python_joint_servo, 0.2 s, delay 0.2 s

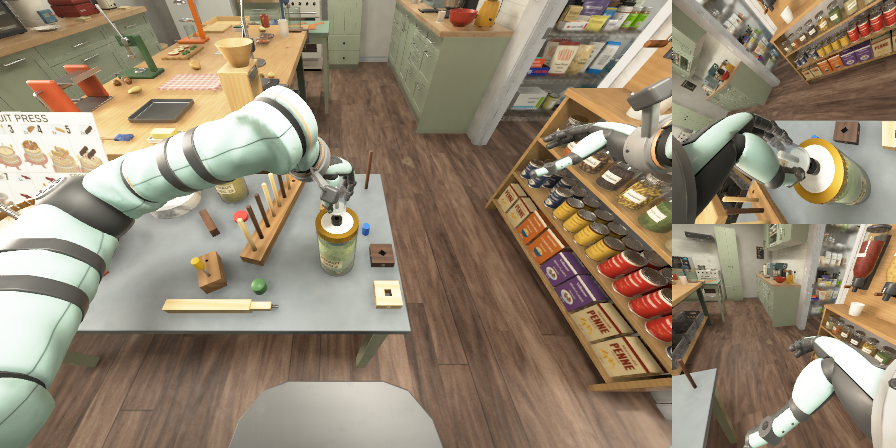R joints 31 63 20 126 96 -117 122, 487 -352 315, 41 49 -77, 77 -64 0, 81, tips 13 -21 96, 18 100 97, 3 101 98. L joints 83 41 -50 116 94 -103 81, 462 -4 236, 0 0 -100, -79 61 0, 32, tips 13 -16 104, 20 -60 105, 5 -61 105. Torso joints 223. Base. Head 0 42. Camera 154 -1 541, 63 0 -77, 0 -100 0
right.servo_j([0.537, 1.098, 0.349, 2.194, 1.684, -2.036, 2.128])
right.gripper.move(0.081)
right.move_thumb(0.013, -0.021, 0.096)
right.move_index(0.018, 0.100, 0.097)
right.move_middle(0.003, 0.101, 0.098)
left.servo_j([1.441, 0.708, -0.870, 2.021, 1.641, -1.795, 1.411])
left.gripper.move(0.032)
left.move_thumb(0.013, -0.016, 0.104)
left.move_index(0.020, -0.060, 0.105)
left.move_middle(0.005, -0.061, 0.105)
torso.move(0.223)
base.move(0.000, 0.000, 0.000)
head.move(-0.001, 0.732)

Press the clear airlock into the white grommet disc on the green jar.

right.move_thumb(0.013, -0.022, 0.097)
right.move_index(0.018, 0.101, 0.097)
right.move_middle(0.004, 0.101, 0.098)
left.servo_j([1.420, 0.702, -0.888, 2.036, 1.590, -1.791, 1.411])
left.gripper.move(0.017)
left.move_thumb(0.014, -0.029, 0.102)
left.move_index(0.019, -0.054, 0.104)
left.move_middle(0.006, -0.054, 0.103)
head.move(-0.003, 0.731)
